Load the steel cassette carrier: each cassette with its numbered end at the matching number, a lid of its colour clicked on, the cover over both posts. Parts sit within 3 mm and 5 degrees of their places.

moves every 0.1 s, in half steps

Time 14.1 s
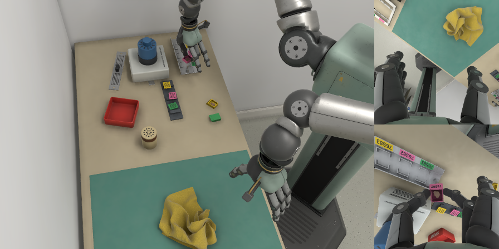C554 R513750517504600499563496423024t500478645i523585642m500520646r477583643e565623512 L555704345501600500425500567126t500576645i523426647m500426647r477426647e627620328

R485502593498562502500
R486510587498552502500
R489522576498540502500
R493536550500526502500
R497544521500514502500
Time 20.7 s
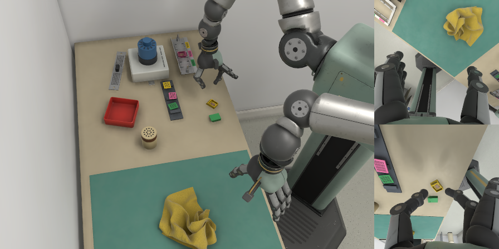C554 R534753478510598484589499545035t500473645i523601631m500525646r477601631e564615505 L555704345501600500425500567126t500576645i523426647m500426647r477426647e627619328

R522542454496464499500
R511546478498476498500
R505538491498488500500
R504524497
R504510501
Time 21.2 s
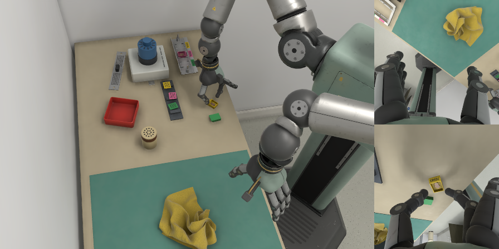C554 R537763471514598484578499563035t500473645i523601631m500525646r477601631e553624507 L554704345501600500425500567126t500576645i523426647m500426647r477426647e627619328

hold
hold
hold
hold
hold
R502508500
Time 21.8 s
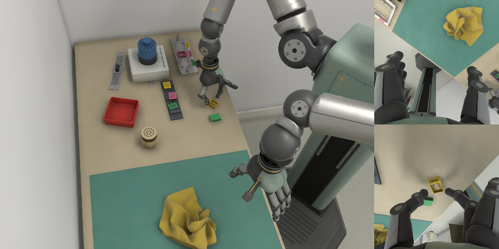C554 R537764472514598484578499562035t500473645i523601631m500525646r477601631e553624507 L555704345501600500425500567126t500576645i523426647m500426647r477426647e627619328

R500516502
R500518502
R502516502t500502500i500502498m500499501r500502498
R502512500t500505500m500496501
R502506500m500496500
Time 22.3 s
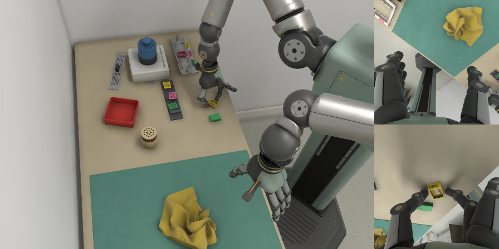C554 R537768472514598484578499562033t500474645i523601631m500524647r477601631e550628508 L555704345501600500425500567126t500576645i523426647m500426647r477426647e627619328

Rt500502500i500502498m500498500
Rt500504499i500501499m500494498r500501499
Ri500499501r500499501
Ri500498502r500498502
Ri500497502r500498502
Rt500503499r500498502
Ri500498501
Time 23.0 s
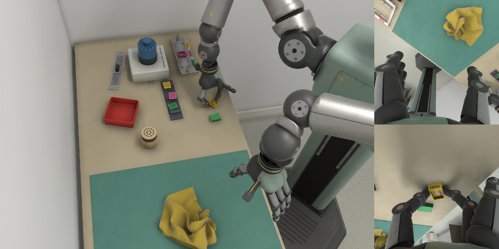C554 R537769472514598484578499562026t500477645i523597634m500521646r477598633e549628508 L555704345501600500425500567126t500576645i523426647m500426647r477426647e627619328

Ri500496503r500498501
Rt500503499i500494504m500495499
Rr500498501
Ri500496503r500495503
Rr500494504
Rt500504499i500498501
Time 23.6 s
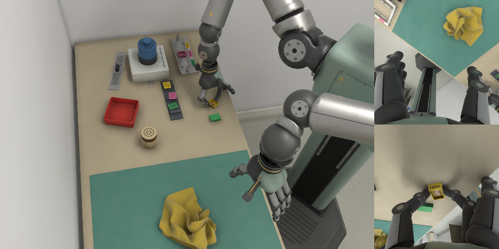C554 R537769472514598484578499562026t500478645i523590639m500521646r477591637e549628508 L555704345501600500425500567126t500576645i523426647m500426647r477426647e627619328

Rm500494498r500497502
R502488500i500498501r500497502
R502472502500502500500
R499454510500512500500i500498501
R495442523500522498500r500498501
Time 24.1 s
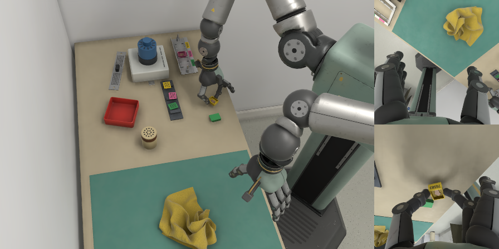C554 R537765472514598483579499561025t500478645i523588640m500521646r477588640e554624507 L554704345501600500425500567126t500576645i523426647m500426647r477426647e627619328

R485444551498538498500i500498501m500494498
R475458576498552498500
R469476589498562498500t500505499i500498501m500493498r500498501
R467488592498568498500i500497502r500497501
R469496589498574498500r500497502
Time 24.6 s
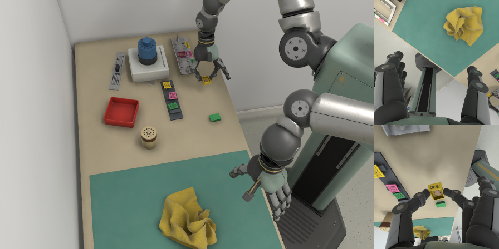C554 R530754490506597478598498520025t500478645i523585641m500520646r477585641e568618509 L555704345501600500425500567126t500576645i523426647m500426647r477426647e627619328

R472498585498574498500e539526535
R474498583496574501500
R472498585496576501500
R472498585498578500500
R472500583498578500500
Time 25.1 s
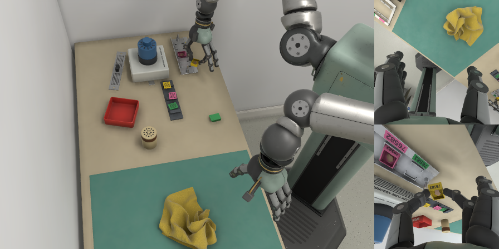C554 R521754513490597476587497451025t500478645i523583643m500520646r477583643e579625518 L555704345501600500425500567126t500576645i523426647m500426647r477426647e627620328

R472500585498576500500
R470498585498574500500
R468500587498570502500
R469504589498566502500
R472510583498556502500
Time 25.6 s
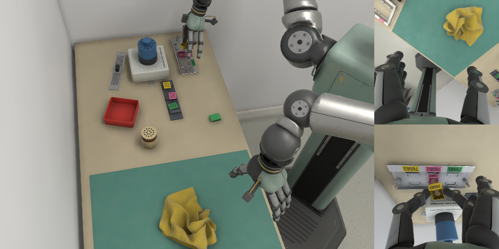C554 R512754537475596487534496406025t500478645i523583643m500520646r477583643e584634525 L555704345501600500425500567126t500576645i523426647m500426647r477426647e627620328

R474520572500546502500
R481534551500530502500
R492542525500516502500
R499536508500508500500
R502524502
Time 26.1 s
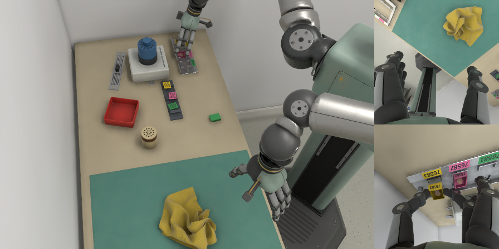C554 R506763552471596494503495400025t500478645i523583643m500520646r477583643e580644529 L554704345501600500425500567126t500576645i523426647m500426647r477426647e627620328

R502510500
hold
hold
hold
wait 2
R502498500500498500500
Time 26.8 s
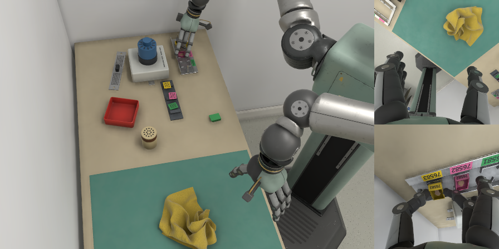C554 R506765552471596494503495400025t500478645i523583643m500520646r477583643e580645529 L555704345501600500425500567126t500576645i523426647m500426647r477426647e627620328

R502502500
R502504500
R502504500
R504502501
R504502501
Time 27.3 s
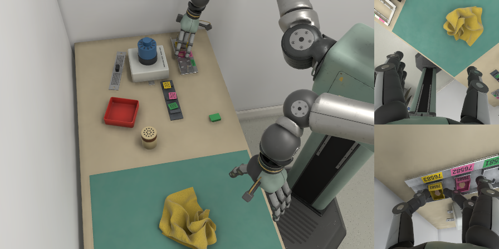C554 R506766552471596494504495400025t500478645i523583643m500520646r477583643e579646529 L555704345501600500425500567126t500576645i523426647m500426647r477426647e627620328

R504504499
R502506500
R502508500
R502498500
hold
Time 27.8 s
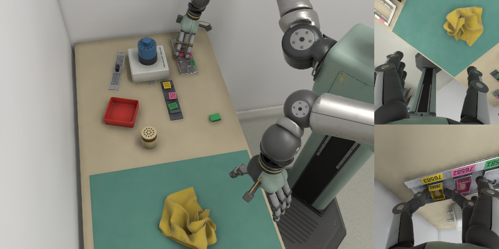C554 R506767552471596494504495400025t500478645i523583643m500521646r477583643e579646529 L555704345501600500425500567126t500576645i523426647m500426647r477426647e627620328

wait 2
R504498499
hold
Rt500504499i500499500
Rt500502499m500497499
R502500500t500499500i500501500m500501500
Ri500501500
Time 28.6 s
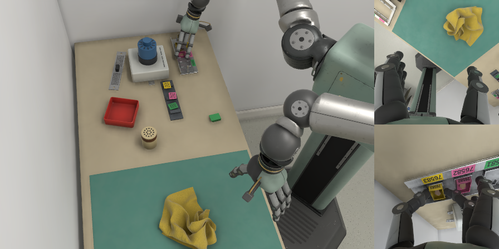C554 R506767552471596494504495400027t500478644i523583643m500522646r477583643e579646529 L555704345501600500425500567126t500576645i523426647m500426647r477426647e627620328

Rt500499500m500501500
Rt500498500
Rt500497500m500501500
R504498501m500501500
R504496501t500497501
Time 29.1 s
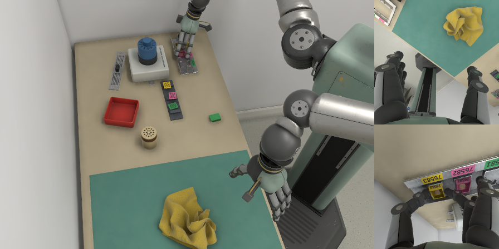C554 R506767552471596494504495400030t500476644i523583643m500524647r477583643e579646529 L555704345501600500425500567126t500576645i523426647m500426647r477426647e627620328

R502486500t500497501
R502474498i500506496r500507496
R505456493500492502500t500497500i500512492m500502500r500513492
R508440487500482502500i500513491r500513491
R517442463501464504500i500512492m500502500r500512491
